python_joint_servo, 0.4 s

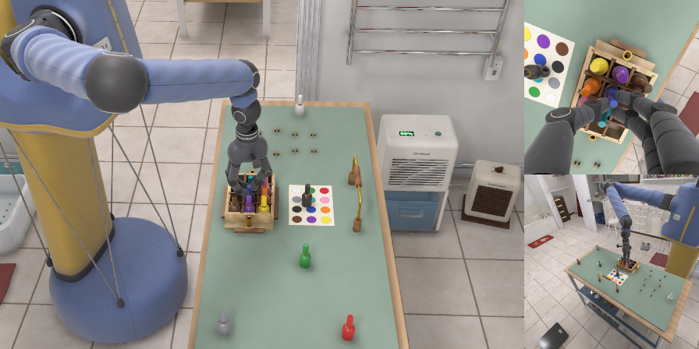R joints 115 36 -125 122 -63 6 -44, 643 -180 91, 1 1 -100, -82 -57 -1, 4, tips 0 -14 175, 15 16 178, -15 10 176. Torso joints 691. Base. Camera 1113 -1448 1309, -24 71 -66, 95 32 0
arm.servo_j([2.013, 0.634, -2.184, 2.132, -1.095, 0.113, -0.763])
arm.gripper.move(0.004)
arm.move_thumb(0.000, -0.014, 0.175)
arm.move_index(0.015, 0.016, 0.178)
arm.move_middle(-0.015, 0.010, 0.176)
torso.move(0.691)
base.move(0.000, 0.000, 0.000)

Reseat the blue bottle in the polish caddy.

arm.servo_j([2.068, 0.607, -2.164, 2.123, -1.155, 0.196, -0.828])
arm.gripper.move(0.000)
arm.move_thumb(0.000, -0.008, 0.173)
arm.move_index(0.015, 0.008, 0.176)
